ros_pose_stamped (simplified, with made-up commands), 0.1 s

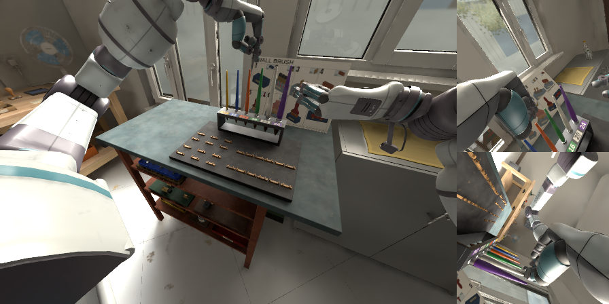R 679 217 253, 43 90 -1, -90 43 7, 14, tips 21 34 153, 23 83 155, 9 54 93. L 705 421 308, 30 -17 -94, -93 17 -33, 0, tips 30 -55 100, 26 -59 153, 8 -55 93. Camera 240 62 389, 53 55 -64, 72 -69 0
right_pose: {position: {x: 0.6788, y: 0.2173, z: 0.2526}, orientation: {x: -0.358, y: 0.614, z: 0.396, w: 0.581}}
right_gripper: {position: 0.0142}
right_thumb: {thumb_x: 0.0212, thumb_y: 0.0337, thumb_z: 0.1531}
right_index: {index_x: 0.0228, index_y: 0.0825, index_z: 0.1550}
right_middle: {middle_x: 0.0090, middle_y: 0.0541, middle_z: 0.0928}
left_pose: {position: {x: 0.7049, y: 0.4210, z: 0.3078}, orientation: {x: -0.624, y: 0.761, z: -0.165, w: 0.063}}
left_gripper: {position: 0.0000}
left_thumb: {thumb_x: 0.0299, thumb_y: -0.0551, thumb_z: 0.0995}
left_index: {index_x: 0.0259, index_y: -0.0591, index_z: 0.1534}
left_middle: {middle_x: 0.0082, middle_y: -0.0549, middle_z: 0.0929}

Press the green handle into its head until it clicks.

right_pose: {position: {x: 0.6787, y: 0.2168, z: 0.2527}, orientation: {x: -0.358, y: 0.614, z: 0.396, w: 0.581}}
right_gripper: {position: 0.0145}
right_thumb: {thumb_x: 0.0210, thumb_y: 0.0337, thumb_z: 0.1531}
right_index: {index_x: 0.0227, index_y: 0.0818, index_z: 0.1549}
right_middle: {middle_x: 0.0089, middle_y: 0.0543, middle_z: 0.0924}
left_pose: {position: {x: 0.7120, y: 0.4008, z: 0.3075}, orientation: {x: -0.624, y: 0.761, z: -0.164, w: 0.064}}
left_thumb: {thumb_x: 0.0305, thumb_y: -0.0551, thumb_z: 0.1000}
left_index: {index_x: 0.0259, index_y: -0.0583, index_z: 0.1535}
left_middle: {middle_x: 0.0085, middle_y: -0.0546, middle_z: 0.0936}
